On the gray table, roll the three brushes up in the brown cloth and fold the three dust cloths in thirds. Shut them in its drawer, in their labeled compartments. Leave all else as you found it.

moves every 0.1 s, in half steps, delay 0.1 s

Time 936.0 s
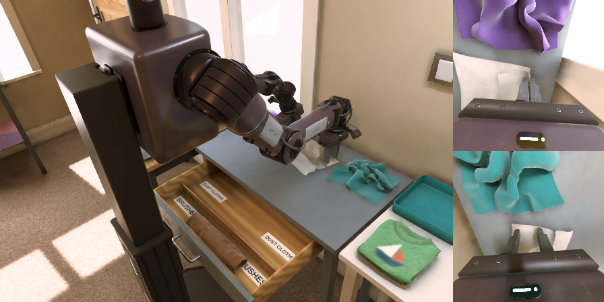C537 R579699486496600497421495440035e523627420 L555701539520597515577475558003e463621511

Re503532502 Le503530502
Re503534502 Le503532502
Re503536502 Le506534502
Re502536504 Le507534500
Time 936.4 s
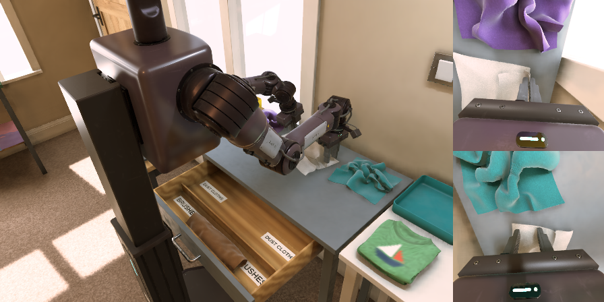C537 R579699486496600497421495439035e522638419 L555701539520597515577475558003e462631512

Re504532505 L498498499e507532500
Re505528506 Le508526499
Re506522505 Le510522500
Re506516505 Le510516500
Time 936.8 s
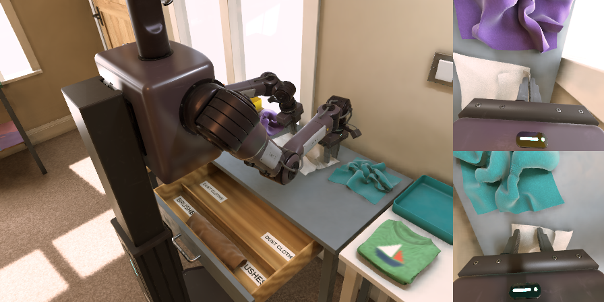C537 R579699486496600497421495440035e522644419 L555701540520597515577475558003e462637512

R500500497 L498500499
hold
L497498498
hold
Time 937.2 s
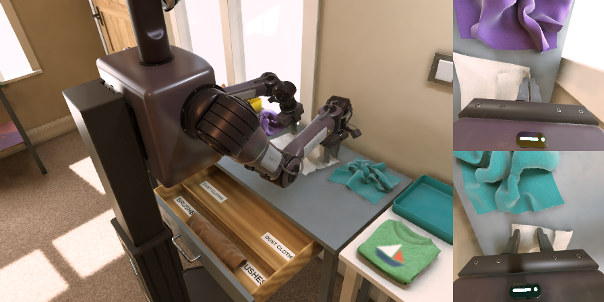C537 R580699486496600497421495439035e522647419 L555701539519597515577476558003e462640512

hold
hold
R505500506
R510500513499502502500
R513502515498502503500
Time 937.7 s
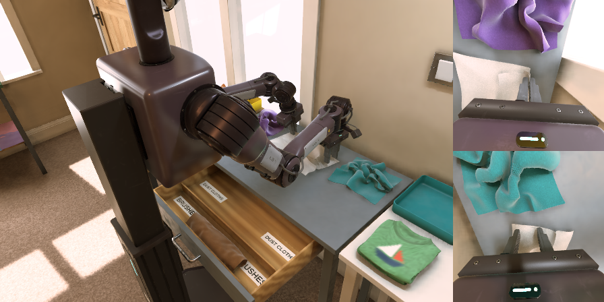C537 R581699487496600497420494440035e523645421 L555701539519597515577475558003e462640512

R513502515
R513500515499500502500
R513502512499500502500
R508510506
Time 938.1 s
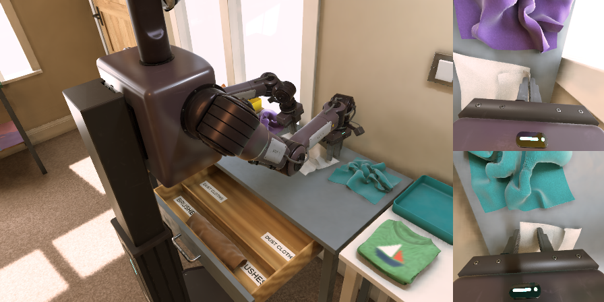C537 R584700491493600495420492440035e528638426 L555701540519597515577475558003e462640512

R500518500
R497512498
hold
hold
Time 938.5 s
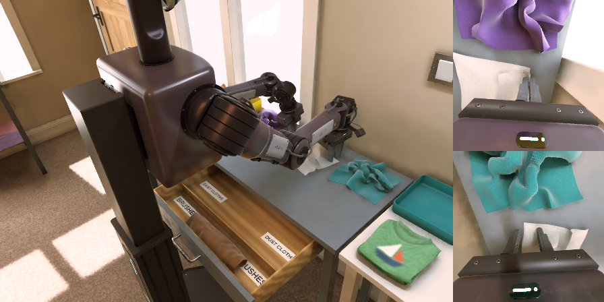C537 R585703492493600495420491440035e529638426 L555701540519597515577476558003e462640512

hold
R498502496
hold
R498502496
hold
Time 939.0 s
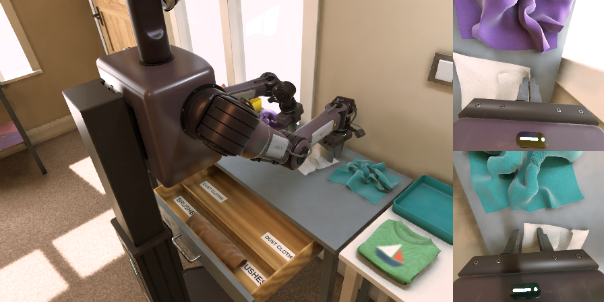C537 R585703492493600495420491440035e529638426 L555701539519597515577476558003e462640512

R497500498
R497502498
hold
hold
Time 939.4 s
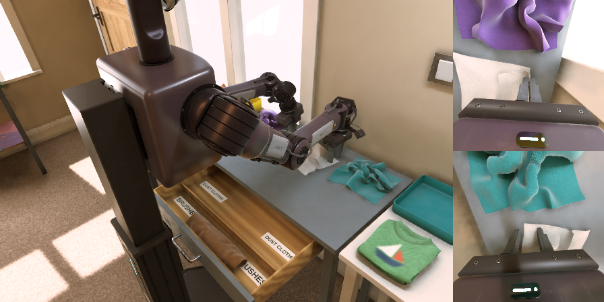C537 R585704492493600495420492440035e529638426 L555701539519597515577475558003e462640512

R497504498
hold
hold
R498504496499500502497
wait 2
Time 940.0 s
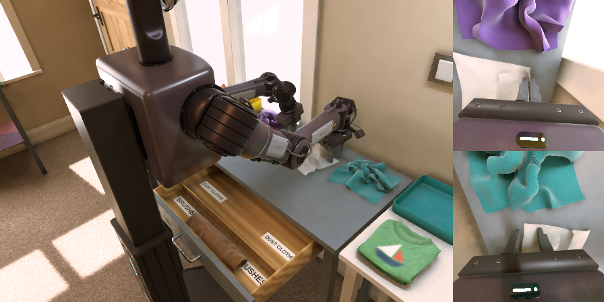C537 R585704492493600495420491440035e529637427 L555701539519597515577475558003e462640512

R495504496500500500497
hold
R495504496500500500497
hold
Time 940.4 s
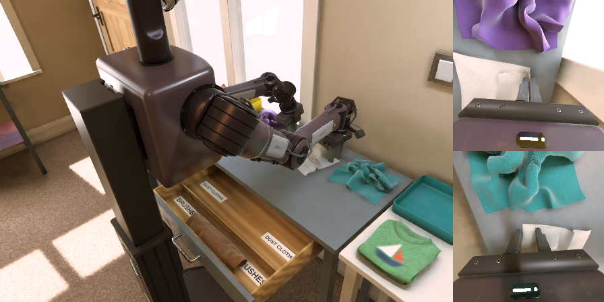C537 R585704492494600495420492440029e529638426 L555701539519597515577476558003e462640512

R495504496499500502497
hold
R496504495500500500497
hold
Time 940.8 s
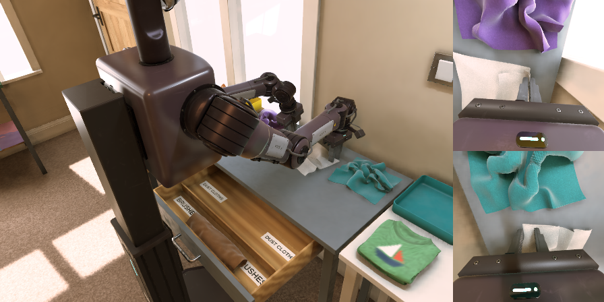C537 R585704492493600495420492441023e529637427 L555701539519597515577475558003e462640512

R496504495499500502497
hold
R495504496500498500497
hold
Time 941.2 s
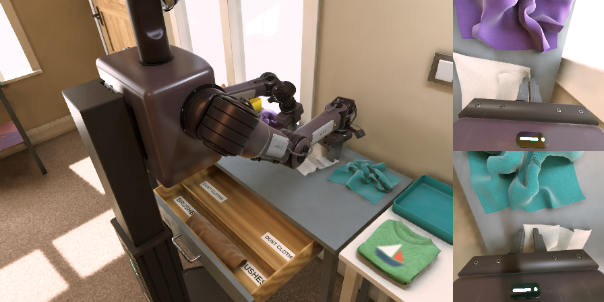C537 R585704492493600494420491441019e529637427 L555701539519597515577475558003e462640512

R496504495500500500497
hold
R495504496500500500497
hold
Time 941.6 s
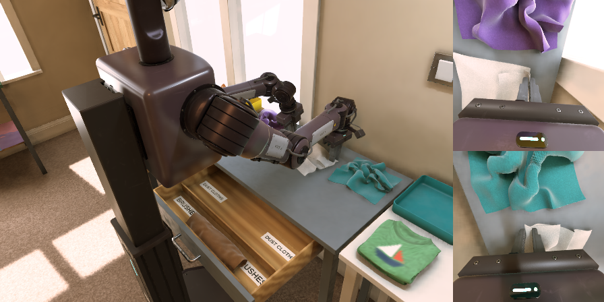C537 R585704492494600495420492440014e529637427 L555701539519597515577475558003e462640512

R498504496500500500497
hold
R498504496502500501497
hold
